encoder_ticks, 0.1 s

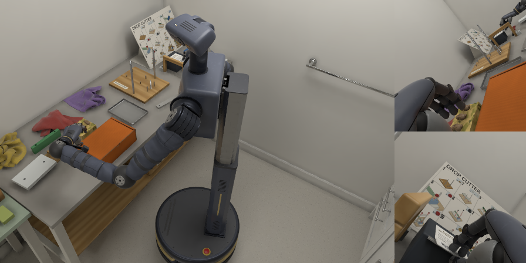R joints -34 41 51 48 -24 45 69, 231 -802 85, 63 -29 -71, 65 -30 70, 3, tips 15 38 124, 24 55 126, 6 56 125, -10 40 65, -22 39 59. L joints 39 19 -26 68 95 -77 -76, 578 69 152, 3 -50 -86, -4 86 -50, 44, tips 15 -17 125, 21 -76 125, 4 -76 125, -13 -77 122, -27 -79 109. Torso joints 798. Base. Camera -75 1093 1312, 7 -71 -70, -99 -14 4
1667,2518,2626,2596,1770,2558,2828,3,15,38,124,24,55,126,6,56,125,-10,40,65,-22,39,59,2487,2268,1756,2817,3127,1175,1181,44,15,-17,125,21,-76,125,4,-76,125,-13,-77,122,-27,-79,109,798,0,0,2048

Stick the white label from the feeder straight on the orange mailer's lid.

1668,2519,2623,2593,1769,2557,2829,0,16,45,122,23,50,124,6,53,124,-10,40,62,-20,40,56,2488,2268,1755,2816,3127,1175,1181,44,15,-17,125,21,-77,125,4,-76,125,-13,-77,122,-28,-79,110,798,0,0,2048
